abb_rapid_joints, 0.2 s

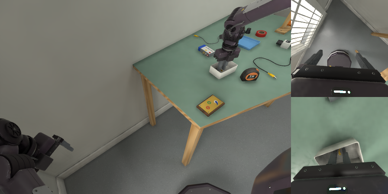R joints 28 99 -80 66 -42 27 124, 194 -733 17, 1 0 -100, -82 -58 -1, 16. L joints 43 -15 -5 66 -20 -111 33, 612 46 146, 0 0 -100, 0 -100 0, 110. Torso joints 747. Base. Camera 255 11 595, 35 -54 -77, -90 -42 -12
T_ROB_R: MoveAbsJ [27.9,99.1,-80.5,65.6,-42.2,26.9,124.4], vmax, fine, tool0;
T_ROB_R: g_MoveTo 16.3;
T_ROB_L: MoveAbsJ [43.0,-15.1,-5.3,65.7,-20.0,-111.4,33.0], vmax, fine, tool0;
T_ROB_L: g_MoveTo 110.0;
Set_torso [746.5];
Set_base [0.0,0.0,0.0];

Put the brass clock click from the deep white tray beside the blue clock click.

T_ROB_R: MoveAbsJ [27.8,98.6,-80.6,65.1,-41.9,26.9,124.4], vmax, fine, tool0;
T_ROB_L: MoveAbsJ [43.1,-15.1,-5.4,65.6,-20.0,-111.4,33.0], vmax, fine, tool0;
